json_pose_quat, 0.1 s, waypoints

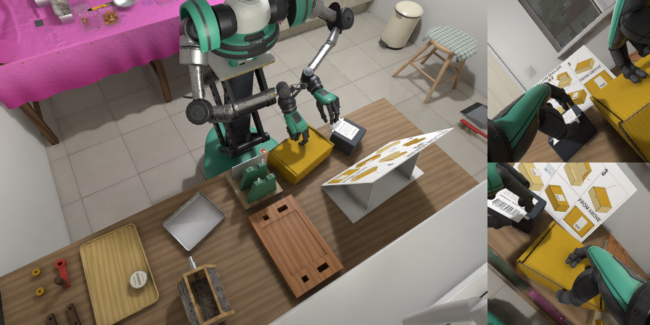R 422 22 891, -4 -1 -100, 98 21 -4, 58, tips 15 11 124, 24 85 125, 6 83 125, -10 40 66, -21 39 59. L 431 190 908, 66 1 -75, -75 -1 -66, 32, tips 15 -23 124, 24 -70 126, 6 -70 126, -10 -40 66, -21 -39 59. Base. Camera 969 -570 1883, -46 29 -84, 49 87 3
{"right": {"position": [0.422, 0.022, 0.891], "rotation": [0.014, -0.630, -0.777, 0.017], "gripper": 0.058, "thumb": [0.015, 0.011, 0.124], "index": [0.024, 0.085, 0.125], "middle": [0.006, 0.083, 0.125], "ring": [-0.010, 0.040, 0.066], "little": [-0.021, 0.039, 0.059]}, "left": {"position": [0.431, 0.190, 0.908], "rotation": [0.250, -0.667, 0.656, -0.250], "gripper": 0.032, "thumb": [0.015, -0.023, 0.124], "index": [0.024, -0.070, 0.126], "middle": [0.006, -0.070, 0.126], "ring": [-0.010, -0.040, 0.066], "little": [-0.021, -0.039, 0.059]}, "base": [0.000, 0.000, 0.000]}

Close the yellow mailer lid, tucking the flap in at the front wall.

{"right": {"position": [0.423, 0.022, 0.890], "rotation": [0.010, -0.630, -0.776, 0.016], "gripper": 0.059, "index": [0.024, 0.083, 0.126], "middle": [0.005, 0.084, 0.126], "little": [-0.021, 0.039, 0.060]}, "left": {"position": [0.411, 0.204, 0.894], "rotation": [0.277, -0.740, 0.573, -0.219], "thumb": [0.014, -0.022, 0.123], "index": [0.024, -0.071, 0.126]}}
